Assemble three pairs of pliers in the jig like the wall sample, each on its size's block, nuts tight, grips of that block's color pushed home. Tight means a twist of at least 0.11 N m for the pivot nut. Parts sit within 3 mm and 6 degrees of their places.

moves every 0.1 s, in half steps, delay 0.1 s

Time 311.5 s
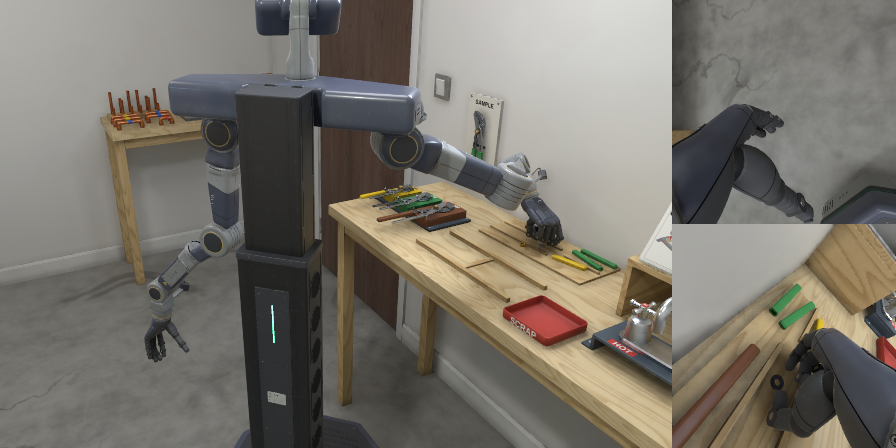C525 R651693630499600500562500421015t517526606i517568608m506543574r490541566l479539560e605629580 L377783625542588478579452461096t515512623i521394624m504394625r487393622l472396602e427673603

R499506498
hold
Rt500504500i500497500
Rt500505500i500496500
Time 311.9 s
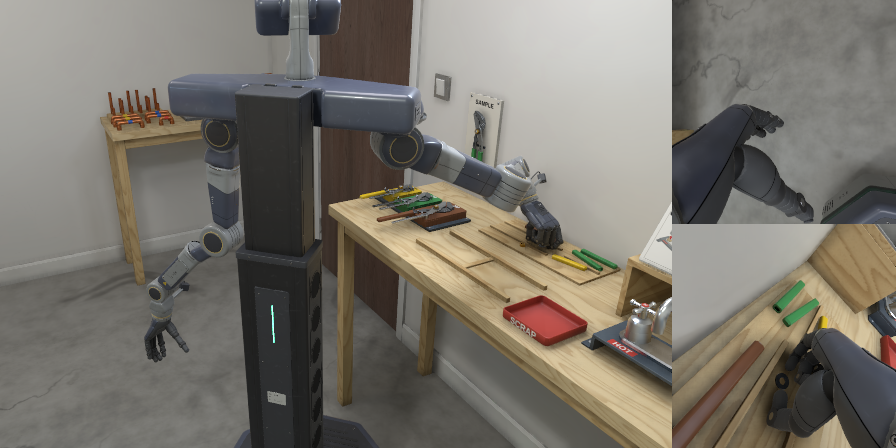C525 R651694629500600500562500421015t517526606i517568607m506543574r490541566l479539560e605629580 L377783625542588478579452461096t515512623i521394624m504394625r487393622l472396602e427673603

Ri500496500
Ri500496500
Rt500502500i500496500
Ri500496500
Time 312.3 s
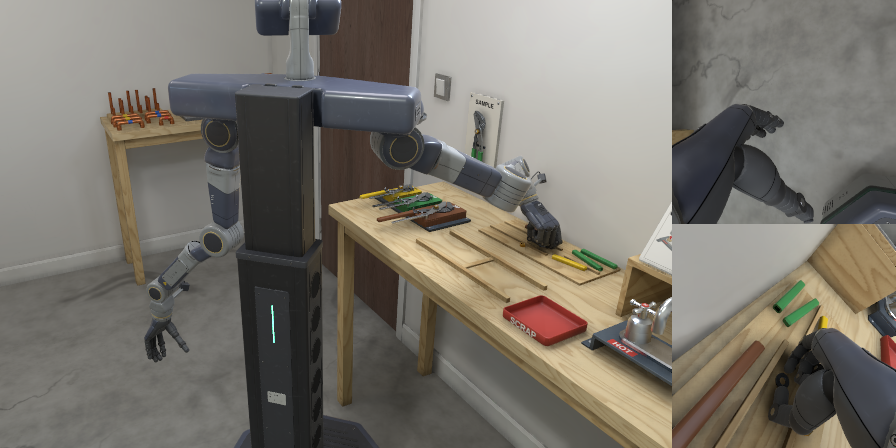C525 R651694630500600500562500421007t517531606i518562607m506543574r490541566l479539560e605629580 L377783625542588478579452461096t515512623i521394624m504394625r487393622l472396602e427673603

Rt500502500i500496500
Rt500503500i500496500
Rt501500500i500499500
Rt501502498i501497498m500500498r500500498l500500498
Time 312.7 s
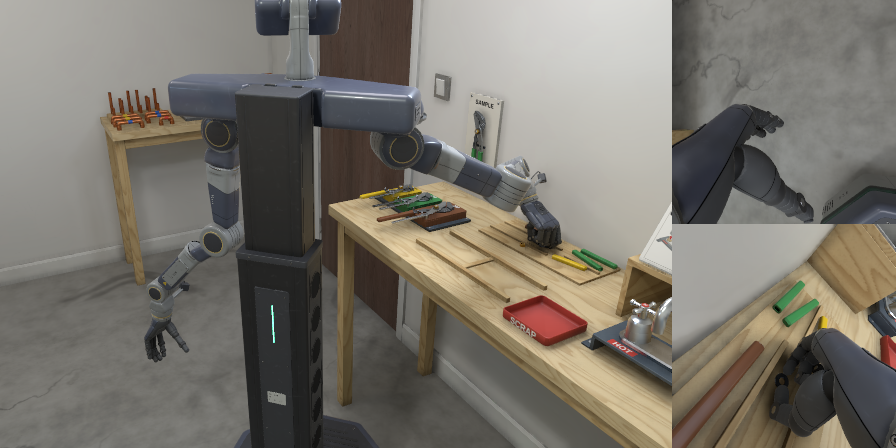C525 R651693630500600500562500421006t517531607i518561608m506543574r490541566l479539560e605629580 L377783625542588478579452461096t515512623i521394624m504394625r487393622l472396602e427673603

Rt501503498m500500497r500500497l501500497
Rt500504498i501496498m500500497
Rm500500497r500500497l501501497
Rm500500497r500500497
